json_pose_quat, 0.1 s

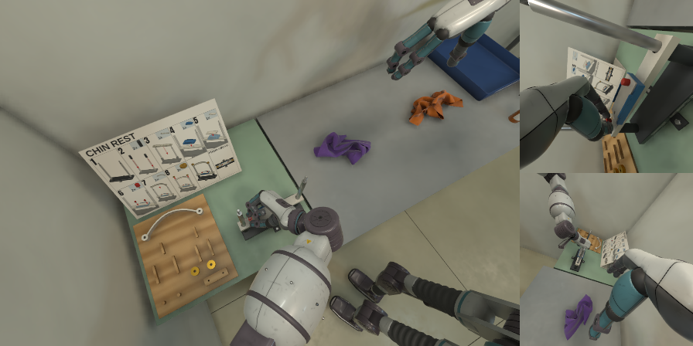R 514 -307 435, 0 0 -100, 59 81 0, 119, tips 21 -14 152, 30 130 154, 6 130 155. L 641 173 109, 35 58 -74, -91 40 -12, 0, tips 21 -43 153, 24 -72 155, 9 -55 85. Base. Camera 501 276 837, 28 -29 -91, -75 -66 -2
{"right": {"position": [0.514, -0.307, 0.435], "rotation": [0.002, -0.310, -0.951, 0.001], "gripper": 0.119, "thumb": [0.021, -0.014, 0.152], "index": [0.030, 0.130, 0.154], "middle": [0.006, 0.130, 0.155]}, "left": {"position": [0.641, 0.173, 0.109], "rotation": [0.331, -0.527, 0.768, 0.150], "gripper": 0.000, "thumb": [0.021, -0.043, 0.153], "index": [0.024, -0.072, 0.155], "middle": [0.009, -0.055, 0.085]}, "base": [0.000, 0.000, 0.000]}

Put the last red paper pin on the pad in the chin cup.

{"right": {"position": [0.513, -0.308, 0.435]}, "left": {"position": [0.619, 0.180, 0.125], "rotation": [0.318, -0.535, 0.770, 0.143], "thumb": [0.022, -0.047, 0.152], "index": [0.025, -0.068, 0.154]}}
